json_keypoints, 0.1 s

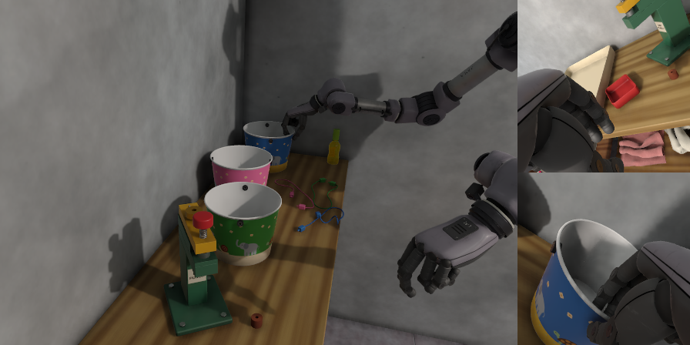R 563 -586 133, 14 -8 -99, 84 -52 16, 9, tips 15 35 124, 22 61 125, 5 58 125, -11 40 66, -27 38 59. L 598 318 193, 16 1 -99, -99 -3 -16, 26, tips 15 -27 124, 22 -68 125, 5 -67 125, -11 -40 66, -27 -38 59. Base. Camera 978 793 627, -19 -89 -41, -98 19 4
{"right": {"points": [547.2, -575.5, 251.9, 551.2, -578.1, 131.1, 575.7, -593.1, 135.7], "thumb": [15.3, 35.1, 124.5], "index": [21.6, 60.5, 125.1], "middle": [5.0, 57.7, 125.3], "ring": [-11.3, 40.4, 66.5], "little": [-27.0, 37.5, 59.5]}, "left": {"points": [579.0, 316.8, 311.9, 575.4, 317.0, 189.7, 620.7, 318.2, 197.0], "thumb": [15.3, -26.7, 124.2], "index": [22.3, -67.8, 125.3], "middle": [5.0, -67.4, 125.3], "ring": [-11.3, -39.9, 65.6], "little": [-27.0, -37.5, 59.2]}, "base": [0.0, 0.0, 0.000]}

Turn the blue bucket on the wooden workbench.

{"right": {"points": [547.2, -575.4, 251.9, 554.8, -580.3, 131.8, 572.1, -590.9, 135.1], "thumb": [15.3, 40.1, 124.5], "index": [21.6, 56.5, 125.1], "middle": [5.0, 52.7, 125.3], "ring": [-11.1, 40.4, 66.3], "little": [-26.7, 37.4, 60.0]}, "left": {"points": [579.0, 316.8, 311.8, 575.3, 317.0, 189.7, 620.8, 318.2, 197.0], "thumb": [15.5, -26.6, 124.3], "index": [22.0, -68.6, 124.9], "middle": [5.0, -67.4, 125.2], "ring": [-11.5, -39.9, 65.1], "little": [-27.0, -37.5, 59.3]}}
